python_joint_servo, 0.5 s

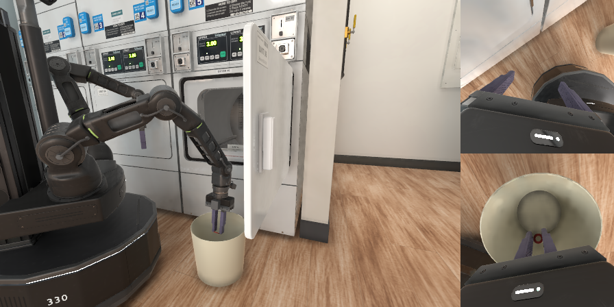R joints 0 60 -4 88 -31 42 -17, 521 -181 185, -12 -5 -99, 66 -75 -4, 23. L joints 8 -28 -5 141 -24 65 -2, 265 312 487, 0 0 -100, 0 -100 0, 110. Torso joints 38. Camera 280 -940 685, 36 91 -22, 93 -38 -2
right.servo_j([-0.008, 1.046, -0.062, 1.544, -0.532, 0.738, -0.302])
right.gripper.move(0.023)
left.servo_j([0.137, -0.488, -0.079, 2.457, -0.421, 1.132, -0.035])
left.gripper.move(0.110)
torso.move(0.038)

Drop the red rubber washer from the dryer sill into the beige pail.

right.servo_j([0.046, 1.339, -0.097, 1.333, -0.555, 0.630, -0.300])
right.gripper.move(0.017)
